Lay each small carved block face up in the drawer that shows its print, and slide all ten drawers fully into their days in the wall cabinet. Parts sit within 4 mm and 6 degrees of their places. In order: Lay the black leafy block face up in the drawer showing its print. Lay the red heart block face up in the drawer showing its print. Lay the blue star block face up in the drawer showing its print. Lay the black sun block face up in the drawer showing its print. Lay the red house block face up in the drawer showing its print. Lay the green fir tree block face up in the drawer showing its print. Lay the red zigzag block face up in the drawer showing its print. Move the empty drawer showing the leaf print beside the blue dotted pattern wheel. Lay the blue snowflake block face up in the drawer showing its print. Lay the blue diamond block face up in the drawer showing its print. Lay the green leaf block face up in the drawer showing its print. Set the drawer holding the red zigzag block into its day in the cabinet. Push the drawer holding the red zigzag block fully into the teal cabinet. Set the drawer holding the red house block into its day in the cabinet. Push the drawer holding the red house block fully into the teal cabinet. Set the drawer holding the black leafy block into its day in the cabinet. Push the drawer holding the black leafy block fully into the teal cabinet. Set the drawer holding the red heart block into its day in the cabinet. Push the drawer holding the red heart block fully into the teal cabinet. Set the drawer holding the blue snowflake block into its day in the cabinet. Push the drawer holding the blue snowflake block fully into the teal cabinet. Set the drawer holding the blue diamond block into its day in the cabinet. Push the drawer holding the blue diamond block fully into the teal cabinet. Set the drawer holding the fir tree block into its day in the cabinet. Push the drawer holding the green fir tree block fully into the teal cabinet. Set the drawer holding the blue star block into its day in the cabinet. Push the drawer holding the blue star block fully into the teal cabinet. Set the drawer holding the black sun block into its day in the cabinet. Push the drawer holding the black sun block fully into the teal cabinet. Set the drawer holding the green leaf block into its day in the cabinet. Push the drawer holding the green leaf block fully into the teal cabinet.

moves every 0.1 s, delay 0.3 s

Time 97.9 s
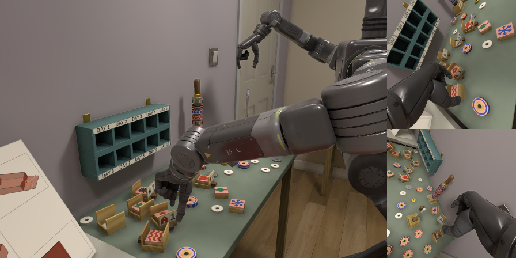C517 R568520575500600500400500492035t515513624i515581626m506543574r490540566l478539559e665505590 L485595412485599496524500403035t515488624i516419625m506456574r490460566l479461560e547517347

B496485434
B497486439
B497488446
B498490455
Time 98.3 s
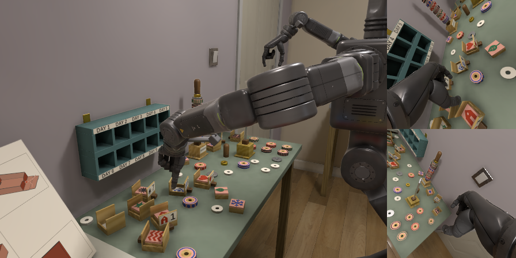C517 R601520591500600500401500515035t515513624i515581626m506543574r490540566l478539559e698505584 L484595451485599500502500400035t515488624i516419625m506456574r490460566l479461560e530517372

B498491463
B499493472
B499496481
B500498490
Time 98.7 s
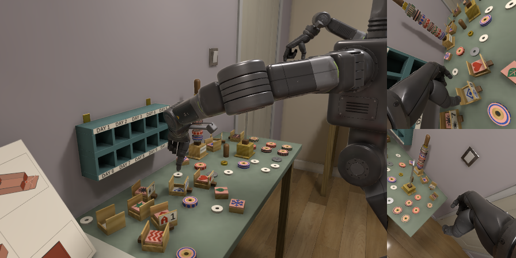C517 R626520598500600500405500530035t515513624i515581626m506543574r490540566l478539559e719505577 L488594478485599502486500401035t515488624i516419625m506456574r490460566l479461560e522517391

hold
hold
hold
hold
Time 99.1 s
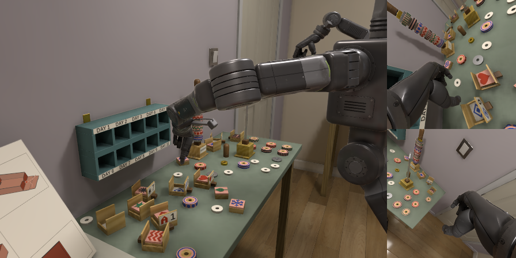C517 R634520599500600500406500535035t515513624i515581626m506543574r490540566l478539559e724505574 L491594486485599503482500402035t515488624i516419625m506456574r490460566l479461560e520517396

hold
L492500489500495499500t500503500i500497500
L483501477500490498500t500506500i500493500
L473503464500485498500
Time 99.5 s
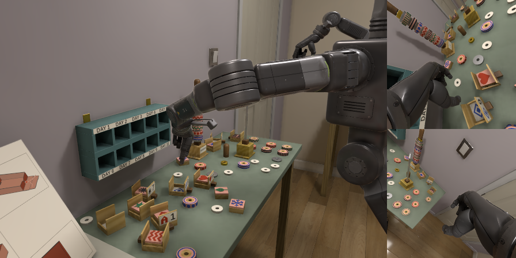C517 R633520599500600500406500535035t515513624i515581626m506543574r490540566l478539559e723505574 L490595486485599503482500402035t515488624i516419625m506456574r490460566l479461560e520517396

L467504457500482498500
L465504453500480497500
L465503453500480497500
L464503453500480497500
